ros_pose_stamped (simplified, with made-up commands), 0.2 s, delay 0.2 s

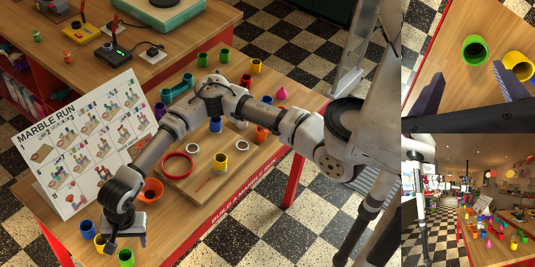R 666 282 95, 0 -1 -100, 87 49 -1, 68. Base. Camera 239 679 1145, 31 -59 -74, -89 -46 0
pose: {position: {x: 0.6657, y: 0.2823, z: 0.0949}, orientation: {x: 0.505, y: 0.863, z: -0.004, w: 0.001}}
gripper: {position: 0.0680}
base: {forward: 0.0000, left: 0.0000, turn_left: 0.000}

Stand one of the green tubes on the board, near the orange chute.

pose: {position: {x: 0.6708, y: 0.3021, z: 0.0864}, orientation: {x: 0.502, y: 0.865, z: 0.000, w: 0.003}}
base: {forward: -0.0002, left: -0.0002, turn_left: 0.000}
